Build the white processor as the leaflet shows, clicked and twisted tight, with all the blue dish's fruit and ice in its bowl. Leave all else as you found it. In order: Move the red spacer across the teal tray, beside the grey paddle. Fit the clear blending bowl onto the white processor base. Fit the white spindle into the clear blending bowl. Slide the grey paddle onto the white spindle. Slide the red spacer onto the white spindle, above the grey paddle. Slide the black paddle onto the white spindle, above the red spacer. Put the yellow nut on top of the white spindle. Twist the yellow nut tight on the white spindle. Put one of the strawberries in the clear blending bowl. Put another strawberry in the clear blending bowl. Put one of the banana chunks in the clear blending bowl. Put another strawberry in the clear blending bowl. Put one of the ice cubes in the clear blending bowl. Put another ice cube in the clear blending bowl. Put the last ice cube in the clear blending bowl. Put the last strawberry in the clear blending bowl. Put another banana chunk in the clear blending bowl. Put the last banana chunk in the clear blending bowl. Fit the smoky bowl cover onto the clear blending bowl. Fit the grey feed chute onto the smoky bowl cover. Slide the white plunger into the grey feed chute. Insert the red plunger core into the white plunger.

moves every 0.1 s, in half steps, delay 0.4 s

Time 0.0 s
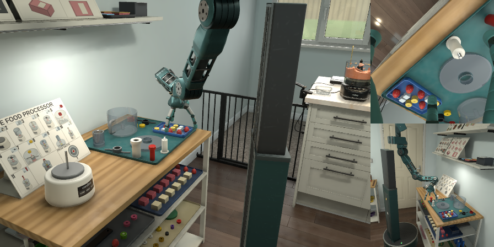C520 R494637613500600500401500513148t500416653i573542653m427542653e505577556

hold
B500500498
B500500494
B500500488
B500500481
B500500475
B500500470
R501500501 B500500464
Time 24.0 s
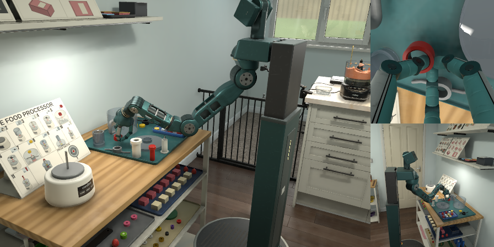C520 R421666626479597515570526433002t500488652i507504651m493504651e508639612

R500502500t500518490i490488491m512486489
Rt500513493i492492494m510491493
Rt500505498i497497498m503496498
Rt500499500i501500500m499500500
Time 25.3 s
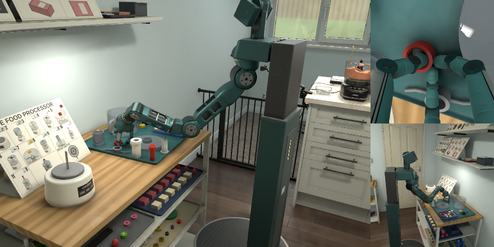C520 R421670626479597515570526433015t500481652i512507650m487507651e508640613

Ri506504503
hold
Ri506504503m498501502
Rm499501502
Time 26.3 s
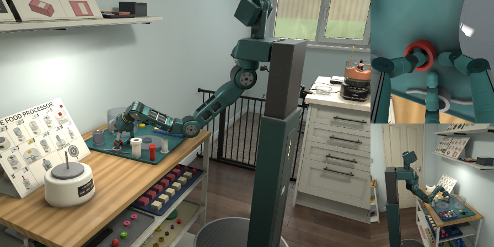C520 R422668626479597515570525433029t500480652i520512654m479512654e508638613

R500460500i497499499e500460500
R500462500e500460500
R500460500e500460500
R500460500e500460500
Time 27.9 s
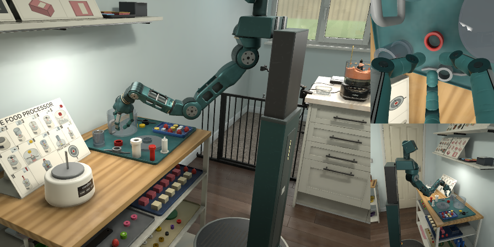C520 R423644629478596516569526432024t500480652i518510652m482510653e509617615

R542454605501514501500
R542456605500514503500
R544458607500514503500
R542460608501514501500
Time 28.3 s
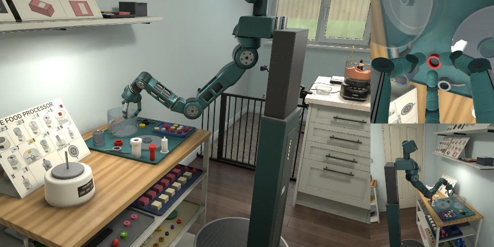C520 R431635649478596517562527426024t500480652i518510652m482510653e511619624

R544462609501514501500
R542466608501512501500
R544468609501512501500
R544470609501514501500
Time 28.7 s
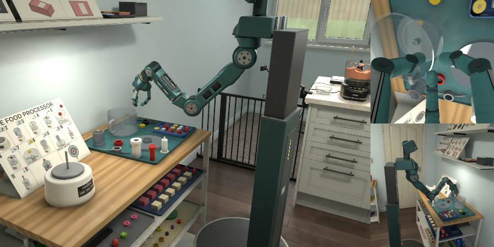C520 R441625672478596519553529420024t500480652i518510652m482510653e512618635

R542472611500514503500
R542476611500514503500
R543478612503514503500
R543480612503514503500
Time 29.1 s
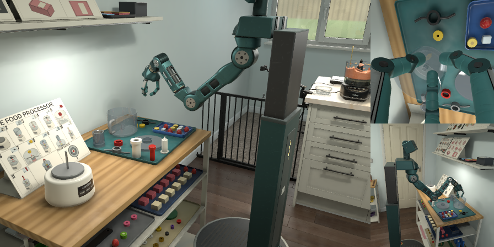C520 R451618695478595522545530416024t500480652i518510652m482510653e513614649

R543482612501514501500
R541484612503512503500
R539488608503512503500
R538490601503512503500
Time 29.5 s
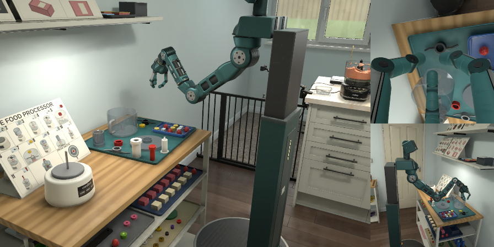C520 R461613720479595524535531412024t500480652i518510652m482510653e517609662

R531492581503510503500
R519496553501506501500
R507498526
R502498509
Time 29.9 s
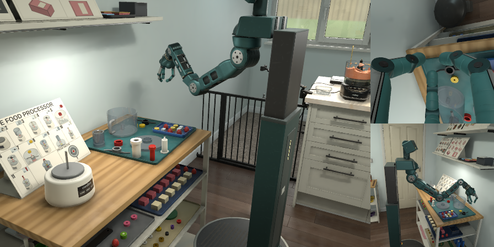C520 R471610744480594527526531409024t500480652i518510652m482510653e521601675

hold
hold
Rt500499501
R499500499t500487504i512507503m489506503
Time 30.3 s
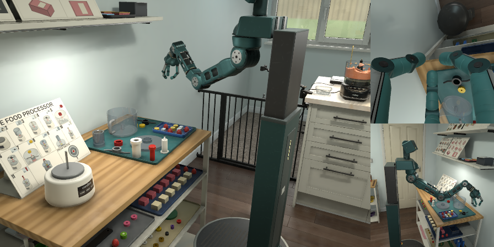C520 R474609754480594528523532408024t500480652i518510652m482510653e523598678

Rt500458505i537522504m463521504
Rt500435495i561535494m439535493
Rt500436483i562536481m438536481
Rt500455479i542524480m458524480
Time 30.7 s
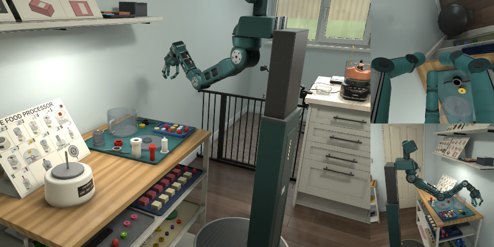C520 R475609754480594528523532408031t500476654i520512653m480512654e523598678

hold
hold
hold
Rt500497496
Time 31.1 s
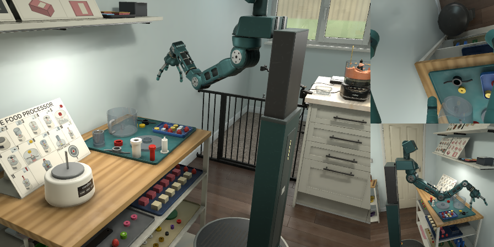C520 R474609754480594528523532408148t500401642i587551643m413550643e523598678

Rt500499498
hold
B500500504
B500500509
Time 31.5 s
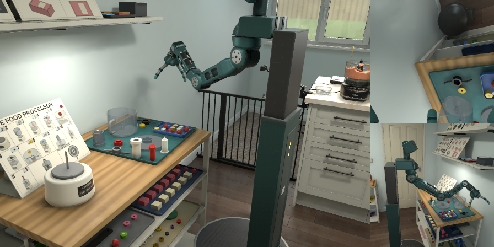C520 R474609754480594528523532408148t500393636i594554637m406554638e523598678

B500500517
B500500524
R499500499 B500500530
B500500536
R499500499 B500500542
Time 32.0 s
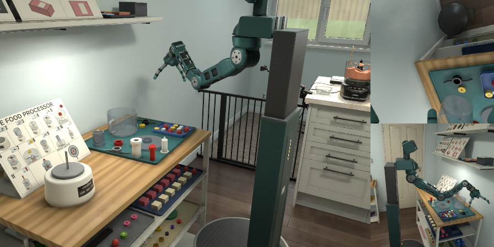C520 R472609752480594528524532409148t500392635i594554637m406554638e521598677

B500500548
R499500499 B500500553
B500500559
B500500564
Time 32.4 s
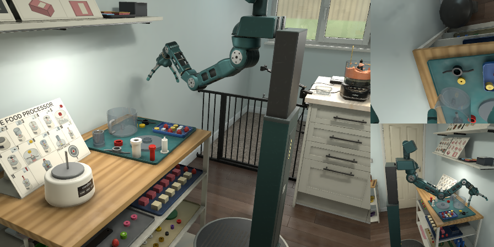C520 R459609740477594526533532411148t500392635i594554637m406554638e514598669

R500498497 B500500567
B500500571
B500500575
R499500499 B500500578
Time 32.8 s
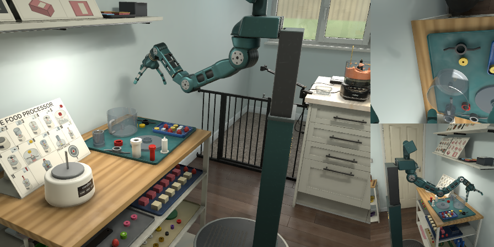C520 R438609717473594522547532418148t500392635i594554637m406554638e504598656

B500500580
B500500582
B500500584
B500500585
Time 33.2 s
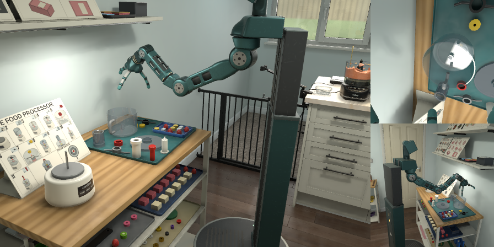C520 R418609682469594515564532430148t500392635i594554637m406554638e496598637

B500500585
B500500585
B500500584
B500500582
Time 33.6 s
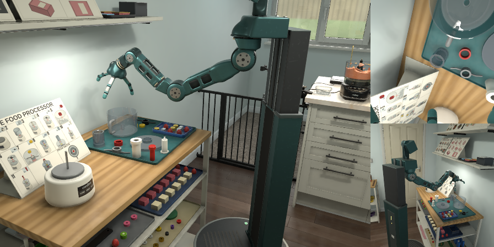C520 R405609638467594507579532449148t500392635i594554637m406554638e491598614

B500500580
B500500579
B500500576
B500500572
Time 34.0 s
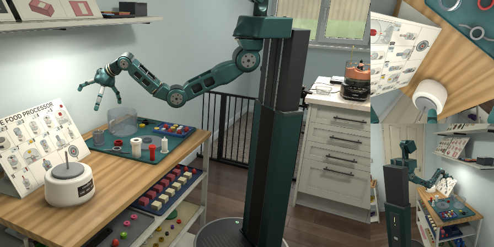C520 R403609592466594499590532470148t500392635i594554637m406554638e493598590

R501500501 B500500567
B500500563
B500500559
R499500501 B500500554
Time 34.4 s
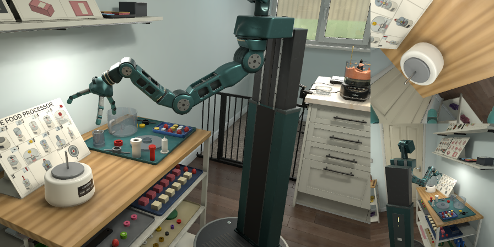C520 R412609550467594491594532492148t500392635i594554637m406554638e500598570

B500500548
B500500542
B500500536
R500500503 B500500530
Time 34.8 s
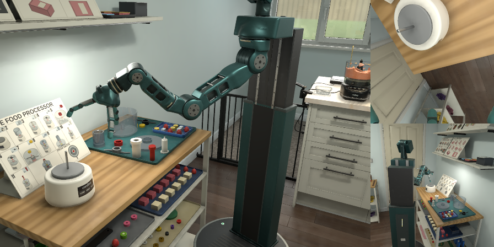C520 R426609519469594485594532510148t500392635i594554637m406554638e508598555

B500500524
R499500501 B500500517
R497500503 B500500510
hold
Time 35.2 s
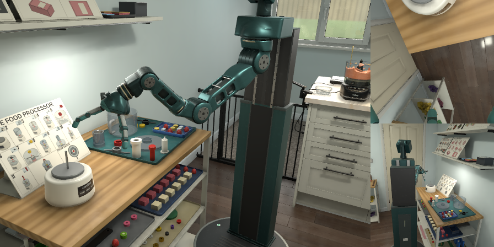C520 R438609500471594481592532521148t500392635i594554637m406554638e515598547

B501500500
B502500500
B504500500
B506500499
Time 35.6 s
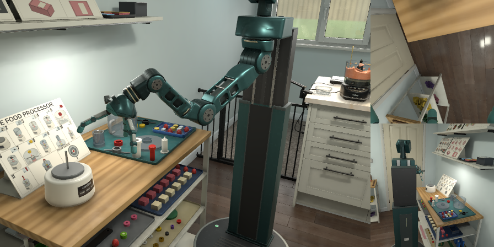C520 R443609494472594480591532526148t500392635i594554637m406554638e517598545

B507500499
B507500500
B508500500
B510500500
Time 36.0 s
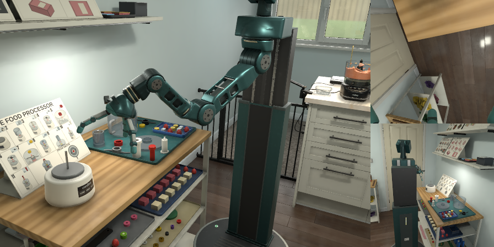C520 R442609493472594479591532526148t500392635i594554637m406554638e516598543

B510500500
R500500497 B510500500
B510500500
B510500499
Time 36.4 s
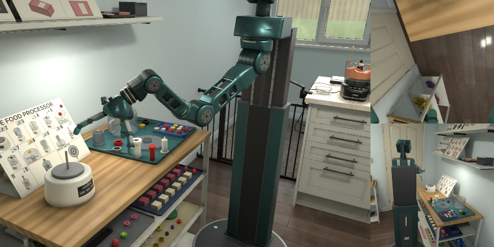C520 R440609490472594480591532526148t500392635i594554637m406554638e514598540

B510500499
B509500500
B508500500
B507500500
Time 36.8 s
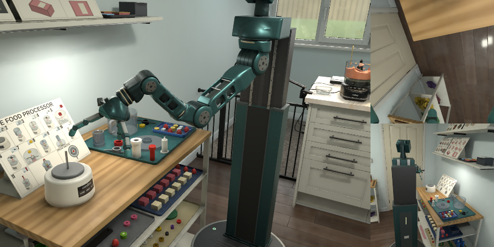C520 R438609486472594480591532526148t500392635i594554637m406554638e512598536

B506500500
B505500500
hold
hold
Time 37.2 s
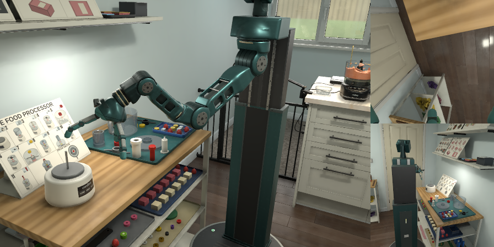C520 R436609483472594480591532525148t500392635i594554637m406554638e510598533

hold
hold
hold
hold
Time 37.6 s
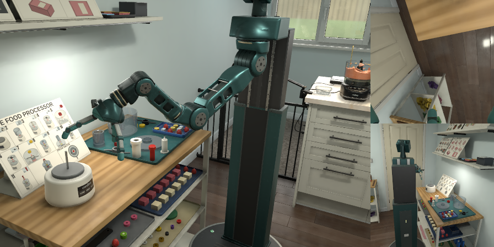C520 R435609482472594480591532525148t500392635i594554637m406554638e509598532

hold
hold
hold
hold
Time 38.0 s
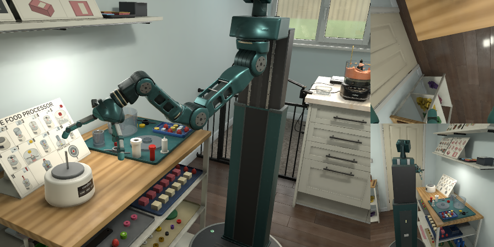C520 R435609482472594480591532525148t500392635i594554637m406554638e509598532

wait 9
B500500508
B500500525
R503500497 B500500541
B500500547
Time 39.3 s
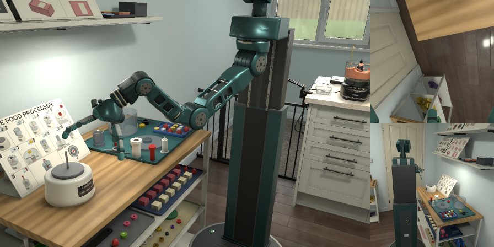C520 R435609482472594480591532525148t500392635i594554637m406554638e509598532

B501500545
B501500529
B504500508
R493500504 B514500498
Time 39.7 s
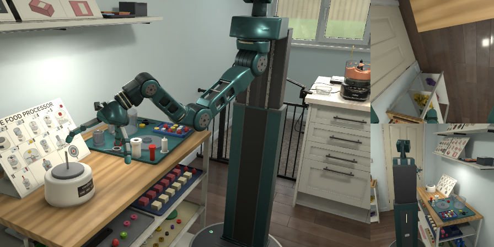C520 R444609472474594478589532532148t500392635i594554637m406554638e516598526

R494500503 B528500497
B541500499
B551500499
B557500499
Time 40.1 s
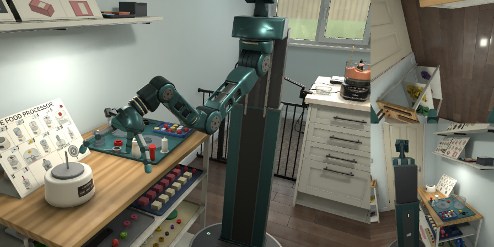C520 R454609461475594476586533539148t500392635i594554637m406554638e518598521

B558500499
B555500500
B548500500
B537500500
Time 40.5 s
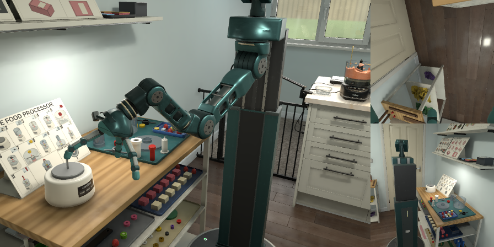C520 R445609444476594476587532538148t500392635i594554637m406554638e510598502

B524500500
R503496506 B509500499
B501500496
B499500490
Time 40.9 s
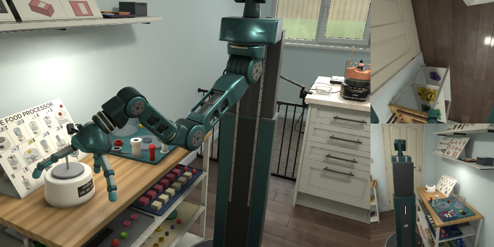C520 R436609423476594476587532538148t500392635i594554637m406554638e502598482

B500500482
B501500475
R496504496 B501500468
B501500462
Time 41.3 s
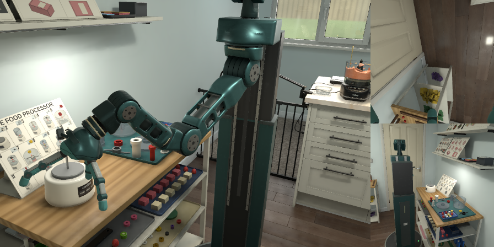C520 R434609421475594476587532538148t500392635i594554637m406554638e500598481

R500498506 B501500456
B502500451
B502500445
R499502499 B502500440
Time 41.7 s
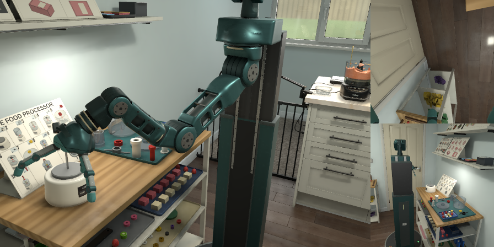C520 R423609431474594478590532530148t500392635i594554637m406554638e493598486

B502500435
B502500430
R500498503 B502500427
B503500424
